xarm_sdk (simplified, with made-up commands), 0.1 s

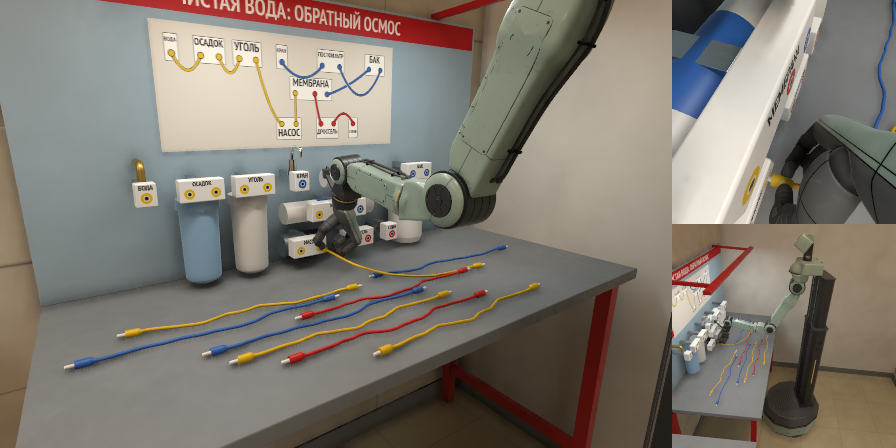R 682 -168 53, 53 37 -76, -26 -78 -56, 0, tips 22 42 128, 25 69 130, 8 54 76, -14 52 68. Base. Camera -41 609 396, 64 -73 -24, -76 -65 -1
arm.set_servo_cartesian([682.0, -167.9, 52.7, -143.4, -18.8, -31.6])
arm.set_gripper_position(0)
arm.move_thumb(21.5, 42.2, 128.3)
arm.move_index(24.7, 68.6, 130.5)
arm.move_middle(8.1, 53.9, 75.6)
arm.move_ring(-14.3, 52.0, 67.6)
base.move(0.0, 0.0, 0.0)

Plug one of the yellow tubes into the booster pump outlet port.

arm.set_servo_cartesian([681.3, -167.7, 52.6, -143.4, -18.9, -31.5])
arm.move_thumb(21.4, 41.2, 128.3)
arm.move_index(24.5, 68.6, 130.5)
arm.move_middle(8.1, 53.7, 76.2)
arm.move_ring(-14.3, 52.0, 67.7)
base.move(0.1, 0.0, 0.0)
